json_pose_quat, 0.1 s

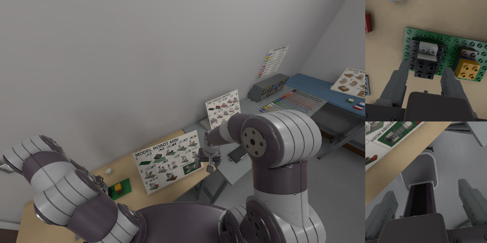R 325 -128 268, 0 0 -100, 0 -100 0, 94. L 262 475 90, 1 1 -100, 46 -89 0, 50. Base. Camera 24 1 873, 72 -1 -69, -1 -100 0
{"right": {"position": [0.325, -0.128, 0.268], "rotation": [0.001, 1.000, 0.000, -0.001], "gripper": 0.094}, "left": {"position": [0.262, 0.475, 0.090], "rotation": [0.002, -0.972, -0.236, -0.004], "gripper": 0.050}, "base": [0.000, 0.000, 0.000]}

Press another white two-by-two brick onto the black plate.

{"left": {"position": [0.275, 0.479, 0.103], "rotation": [0.001, -0.979, -0.202, -0.004]}}
